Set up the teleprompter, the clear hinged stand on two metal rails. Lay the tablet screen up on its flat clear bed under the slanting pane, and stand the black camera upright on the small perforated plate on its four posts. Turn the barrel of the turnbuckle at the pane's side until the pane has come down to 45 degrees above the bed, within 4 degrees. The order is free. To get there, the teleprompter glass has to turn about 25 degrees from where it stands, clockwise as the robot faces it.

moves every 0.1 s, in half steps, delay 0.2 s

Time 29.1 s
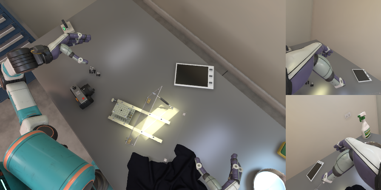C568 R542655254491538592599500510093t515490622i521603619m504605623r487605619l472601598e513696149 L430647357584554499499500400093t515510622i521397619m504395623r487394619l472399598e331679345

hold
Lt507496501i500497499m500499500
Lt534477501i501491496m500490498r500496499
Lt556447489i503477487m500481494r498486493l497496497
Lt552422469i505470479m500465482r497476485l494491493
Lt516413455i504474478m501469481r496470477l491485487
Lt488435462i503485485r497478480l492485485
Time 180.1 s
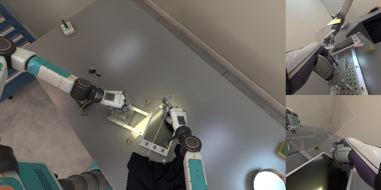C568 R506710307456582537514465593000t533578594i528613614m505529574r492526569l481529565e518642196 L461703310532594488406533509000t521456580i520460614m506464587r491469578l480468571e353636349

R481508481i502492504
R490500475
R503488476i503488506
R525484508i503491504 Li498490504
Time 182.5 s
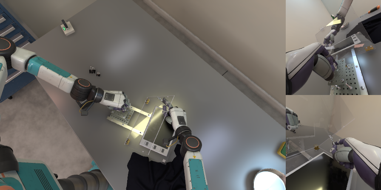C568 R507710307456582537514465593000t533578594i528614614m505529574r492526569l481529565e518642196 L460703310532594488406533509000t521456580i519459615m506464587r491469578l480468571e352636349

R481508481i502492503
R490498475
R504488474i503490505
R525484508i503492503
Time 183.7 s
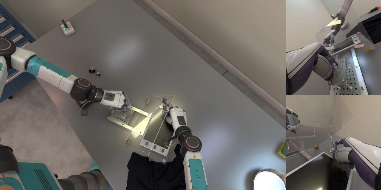C568 R507710307456582537514465593000t533578594i528614614m505529574r492526569l481529565e518642197 L460703310532594488406533509000t521456580i519460615m506464587r491469578l480468571e352636349

R481508481
R490500475i503489505
R503488476i503488505
R525484508i503489504 Li498491504
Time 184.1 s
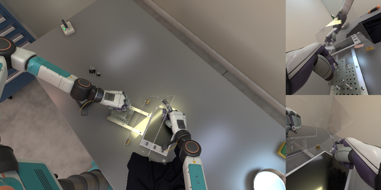C568 R506709303456582538515465592000t533578594i526620611m505529574r492526569l481529565e518641192 L460703310532594488406533509000t521456580i520460615m506464587r491469578l480468571e353636349

R537488544i500499500
R509512547i500502499
R481528531i499504499
R479520504
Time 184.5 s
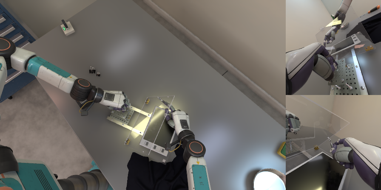C568 R509707303456582537513465593000t533578594i530607617m505529574r492526569l481529565e519639195 L460703310532594488406533509000t521456580i519459615m506464587r491469578l480468571e352636349

R492502483i499500500
R497496477i500498501
R495498481
R488504481i502495502 Li498491504
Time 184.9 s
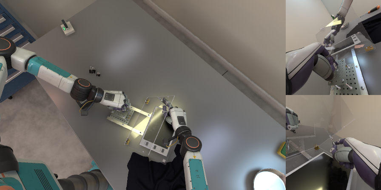C568 R507710307456582537514465593000t533578594i528614614m505529574r492526569l481529565e518642197 L460703310532594488406533509000t521456580i519460615m506464587r491469578l480468571e352636349

R481508481i503494503
R490500475i503490505
R503488476i503487507
R525484508i503489505 Li498490504
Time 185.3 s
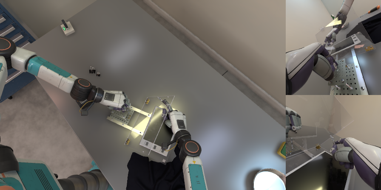C568 R506710303456582538515465593000t533578594i526620610m505529574r492526569l481529565e518641192 L460703310532594488406533509000t521456580i520460615m506464587r491469578l480468571e352636349

R537488544i501498500
R511510547i500502499
R481528531 Li498491504
R479520504i499502499 Li498492504
